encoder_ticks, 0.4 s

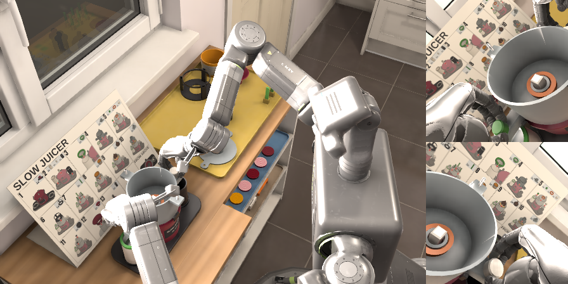R joints 123 32 -108 121 71 -89 111, 467 -118 954, 2 -1 -100, 92 -38 2, 20, tips 15 31 124, 24 66 125, 6 65 125, -10 43 56, -22 42 51. L joints 87 34 -66 97 74 -73 15, 548 67 953, 0 -1 -100, -71 71 0, 12, tips 15 -32 124, 24 -58 125, 5 -59 125, -10 -43 56, -22 -42 51. Torso joints 218. Base. Camera 261 667 1957, 8 -67 -74, -99 -13 0
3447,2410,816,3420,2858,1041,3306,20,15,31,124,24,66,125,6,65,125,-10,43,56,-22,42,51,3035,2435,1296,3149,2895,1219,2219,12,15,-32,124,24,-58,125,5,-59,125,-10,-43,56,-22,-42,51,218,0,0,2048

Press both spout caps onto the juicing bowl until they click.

3450,2412,820,3419,2863,1038,3302,5,18,57,114,22,53,121,6,52,119,-11,42,56,-21,42,51,3040,2433,1297,3149,2897,1211,2221,0,19,-59,113,21,-44,119,5,-46,118,-11,-42,56,-21,-41,52,219,0,0,2048
